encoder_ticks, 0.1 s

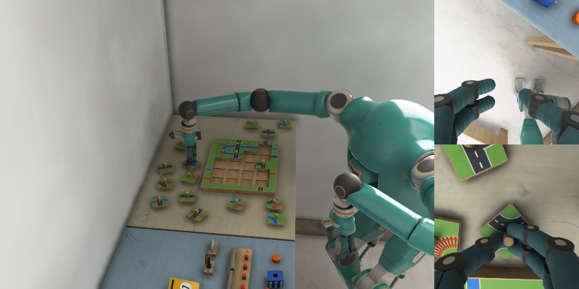R joints 82 70 -39 54 77 -94 115, 603 -501 25, -1 0 -100, -41 -91 0, 3, tips 0 -12 146, 12 9 147, -12 8 147. L joints 96 86 -50 129 -78 97 -21, 403 242 140, 0 1 -100, 0 -100 -1, 27, tips 0 23 145, 12 -21 146, -12 -21 146. Torso joints 352. Base. Camera 1078 1054 1199, -29 -77 -56, -93 37 -2
2983,2846,1600,2667,2919,980,3352,3,0,-12,146,12,9,147,-12,8,147,3145,3023,1483,3521,1161,3150,1811,27,0,23,145,12,-21,146,-12,-21,146,352,0,0,2048

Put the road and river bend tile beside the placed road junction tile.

2983,2846,1600,2667,2919,981,3352,0,0,-10,145,12,7,146,-12,5,146,3145,3023,1483,3521,1161,3150,1811,27,0,23,145,12,-22,146,-12,-22,146,352,0,0,2048
